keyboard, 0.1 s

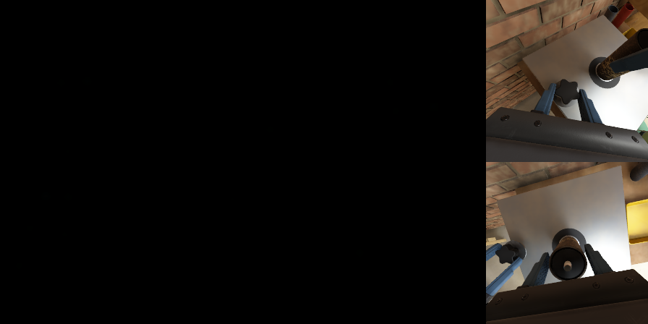R -113 204 595, 16 98 13, 66 -1 -75, 66. L -188 233 706, 61 78 -9, -13 0 -99, 43. Base. Camera 460, 1 36 93, 100 -3 0

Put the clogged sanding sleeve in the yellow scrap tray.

R> x3 L> x9
